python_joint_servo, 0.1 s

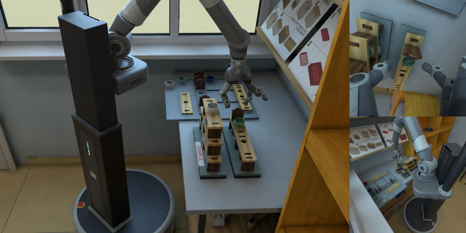R joints 45 31 -6 110 -21 40 -21, 368 -435 200, -7 -17 -98, 87 -50 2, 66, tips 0 -46 175, 30 120 161, 0 43 178, -30 123 158. Torso joints 860. Base. Camera -738 -1117 1015, 59 57 -58, 70 -71 1
arm.servo_j([0.780, 0.549, -0.108, 1.927, -0.370, 0.693, -0.369])
arm.gripper.move(0.066)
arm.move_thumb(0.000, -0.046, 0.175)
arm.move_index(0.030, 0.120, 0.161)
arm.move_middle(0.000, 0.043, 0.178)
arm.move_ring(-0.030, 0.123, 0.158)
torso.move(0.860)
base.move(0.000, 0.000, 0.000)

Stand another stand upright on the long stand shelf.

arm.servo_j([0.724, 0.535, -0.097, 1.979, -0.336, 0.682, -0.290])
arm.gripper.move(0.067)
arm.move_thumb(0.000, -0.047, 0.175)
arm.move_index(0.030, 0.125, 0.157)
arm.move_middle(0.000, 0.044, 0.178)
arm.move_ring(-0.030, 0.124, 0.157)
